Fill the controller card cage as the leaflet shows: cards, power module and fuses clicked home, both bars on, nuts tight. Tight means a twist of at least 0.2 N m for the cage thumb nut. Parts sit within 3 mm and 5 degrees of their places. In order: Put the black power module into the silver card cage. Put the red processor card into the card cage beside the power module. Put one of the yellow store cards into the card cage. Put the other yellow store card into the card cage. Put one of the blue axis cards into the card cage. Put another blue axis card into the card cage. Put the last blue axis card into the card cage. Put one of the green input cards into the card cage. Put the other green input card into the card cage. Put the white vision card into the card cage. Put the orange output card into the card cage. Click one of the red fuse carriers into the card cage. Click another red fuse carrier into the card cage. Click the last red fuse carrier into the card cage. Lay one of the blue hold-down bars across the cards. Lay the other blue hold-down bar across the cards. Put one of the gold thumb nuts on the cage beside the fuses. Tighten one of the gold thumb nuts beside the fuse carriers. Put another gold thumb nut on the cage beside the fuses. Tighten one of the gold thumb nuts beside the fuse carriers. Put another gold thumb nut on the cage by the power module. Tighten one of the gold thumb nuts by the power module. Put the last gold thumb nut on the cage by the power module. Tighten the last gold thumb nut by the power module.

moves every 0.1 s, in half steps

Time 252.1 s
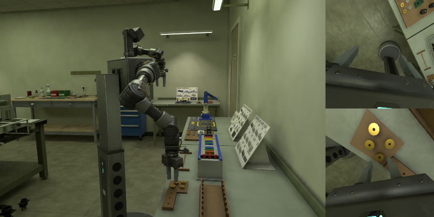C509 R512640555500600500566500425040e467529542 L496535823500600500554500416110e436453820

R502520502
hold
hold
hold
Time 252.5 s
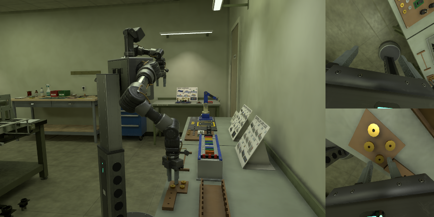C509 R513642555500600500566500425040e466532544 L497535823500600500554500416110e436452820

hold
R500514500e492518508
R500530500e487540519
R498538500e485548523
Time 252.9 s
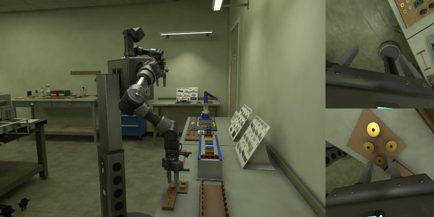C509 R513645555500600500566500425040e465536545 L497535823500600500554500416110e436453820

R498532500e489540521
R498520500e493524514
hold
hold
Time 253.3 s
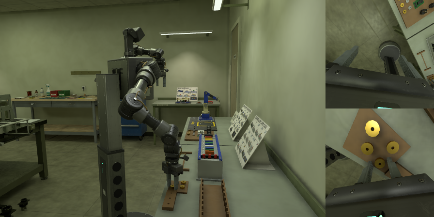C509 R512649555500600500566500425040e463541548 L497535823500600500554500416110e436452820

R502500500500500500461
hold
R500500500
hold
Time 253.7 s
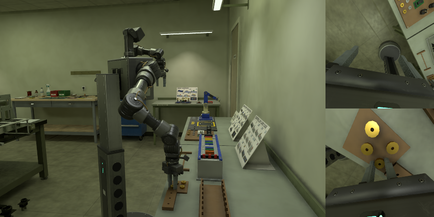C509 R512649555500600500566500425026e464542548 L497535823500600500554500416110e436452820

hold
hold
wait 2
R500468500
R500436500e499444474
